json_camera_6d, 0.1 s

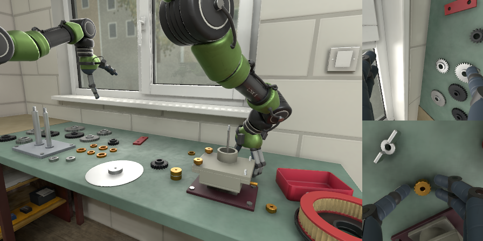R 213 167 654, -2 98 21, 56 18 -81, 35, tips 0 -27 145, 12 25 146, -12 26 146. L -347 -169 900, 27 58 77, -33 80 -49, 126, tips 0 75 145, 12 -74 147, -12 -74 147. Base. Camera 315, 2 -98 -21
{"right": {"position": [0.213, 0.167, 0.654], "rotation": [0.826, -0.103, 0.554, 0.563, 0.184, -0.805], "gripper": 0.035, "thumb": [0.000, -0.027, 0.145], "index": [0.012, 0.025, 0.146], "middle": [-0.012, 0.026, 0.146]}, "left": {"position": [-0.347, -0.169, 0.900], "rotation": [0.906, 0.121, -0.405, -0.329, 0.805, -0.495], "gripper": 0.126, "thumb": [0.000, 0.075, 0.145], "index": [0.012, -0.074, 0.147], "middle": [-0.012, -0.074, 0.147]}, "base": [0.000, 0.000, 0.000]}

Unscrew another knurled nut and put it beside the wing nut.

{"right": {"position": [0.214, 0.137, 0.647], "rotation": [0.826, -0.103, 0.554, 0.563, 0.185, -0.805], "gripper": 0.039, "thumb": [0.000, -0.028, 0.145], "index": [0.012, 0.028, 0.146], "middle": [-0.012, 0.028, 0.146]}, "left": {"position": [-0.348, -0.169, 0.899], "rotation": [0.906, 0.121, -0.405, -0.328, 0.805, -0.494], "gripper": 0.126, "thumb": [0.000, 0.075, 0.145], "index": [0.012, -0.074, 0.147], "middle": [-0.012, -0.074, 0.147]}, "base": [0.000, 0.000, 0.000]}
